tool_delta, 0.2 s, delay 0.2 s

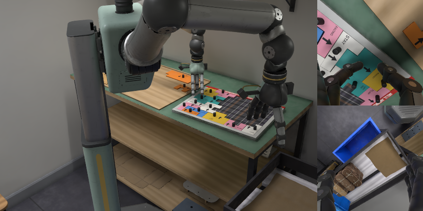R 284 534 822, 0 100 0, -20 0 98, 126, tips 0 -75 145, 23 74 147, 0 74 147, -23 74 147. L 166 798 1653, 0 100 -2, 6 2 100, 25, tips 0 22 145, 23 -98 133, 0 -20 147, -23 -103 129. Base. Camera 873, -2 48 88, 100 5 0

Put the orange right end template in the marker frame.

R500500500500500500500i500500500m500500500r500500500 L549599499499499427499t500500500i500496496m500500500r500500500 B500500500
